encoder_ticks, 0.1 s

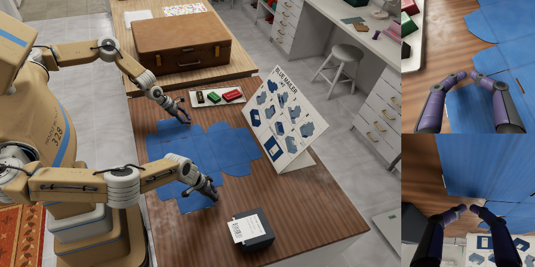R joints 91 23 -121 63 -39 -6 42, 615 -276 884, 50 2 -87, -5 100 0, 5, tips 0 -11 146, 0 11 147. L joints 91 15 -128 71 -24 -17 -137, 617 158 883, 63 -17 -76, -26 -97 0, 5, tips 0 11 146, 0 -10 146. Torso joints 537. Base. Camera 395 -787 1865, 19 64 -75, 96 -28 1
3085,2309,669,2762,1600,1977,2522,5,0,-11,146,0,11,147,3079,2220,596,2853,1771,1850,487,5,0,11,146,0,-10,146,537,0,0,2048

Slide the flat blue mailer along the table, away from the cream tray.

3071,2316,663,2781,1617,1956,2526,5,0,-12,146,0,11,147,3055,2222,607,2860,1777,1823,477,5,0,12,146,0,-10,147,536,0,0,2048
